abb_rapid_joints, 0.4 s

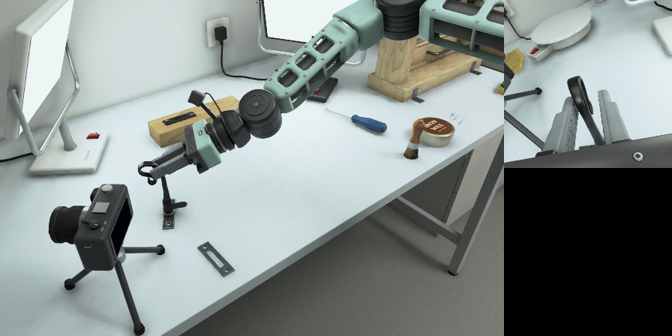R joints -4 82 59 87 -7 -18 122, 737 424 115, 36 85 -39, 90 -42 -10, 24. Torso joints 792. Camera 113 663 598, 64 -48 -60, -60 -80 -1
MoveAbsJ [-4.4,81.9,59.1,86.7,-6.7,-17.9,122.4], vmax, fine, tool0;
g_MoveTo 24.2;
Set_torso [792.1];

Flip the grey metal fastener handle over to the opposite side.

MoveAbsJ [-2.4,86.0,63.2,82.7,0.0,-13.9,128.2], vmax, fine, tool0;
